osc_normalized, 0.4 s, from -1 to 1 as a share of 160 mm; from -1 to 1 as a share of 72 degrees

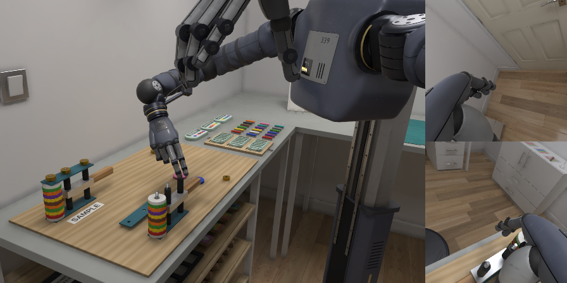R 426 -126 1015, -31 4 -95, 10 100 1, 96, tips 15 -12 123, 24 105 124, 6 105 125, -10 41 66, -22 39 59. L 480 414 1362, 0 0 -100, -100 0 0, 96, tips 15 12 123, 21 -106 124, 4 -106 125, -13 -107 122, -28 -104 102. Camera 623 767 1423, -29 -89 -35, -96 29 4

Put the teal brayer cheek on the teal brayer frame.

[0.054, -0.005, 0.015, 0.003, -0.017, 0.057, -0.51, 0.000, 0.105, 0.004, 0.003, -0.100, 0.001, 0.000, -0.081, 0.003, 0.000, 0.000, 0.000, 0.000, 0.000, 0.000, 0.000, 0.000, 0.000, 0.000, 0.000, 0.000, -1.00, 0.000, 0.000, 0.000, 0.000, 0.000, 0.000, 0.000, 0.000, 0.000, 0.000, 0.000, 0.000, 0.000, 0.000, 0.000]
